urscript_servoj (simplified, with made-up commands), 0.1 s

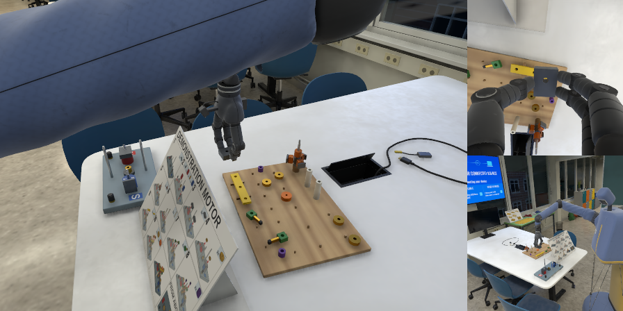R joints 112 45 -119 104 -72 11 92, 773 -308 158, 2 2 -100, 58 81 3, 34, tips 0 -29 176, 15 28 178, -15 28 177. Torso joints 620. Base. Camera 123 -710 650, 71 43 -56, 51 -86 -1
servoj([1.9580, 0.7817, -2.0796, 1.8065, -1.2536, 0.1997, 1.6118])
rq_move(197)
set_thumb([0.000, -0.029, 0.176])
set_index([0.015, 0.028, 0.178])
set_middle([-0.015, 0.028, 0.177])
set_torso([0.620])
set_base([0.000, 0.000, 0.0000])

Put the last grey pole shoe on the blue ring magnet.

servoj([1.9693, 0.7218, -2.0669, 1.8543, -1.2380, 0.2175, 1.4851])
rq_move(222)
set_thumb([0.000, -0.012, 0.171])
set_index([0.015, 0.014, 0.174])
set_middle([-0.015, 0.015, 0.173])
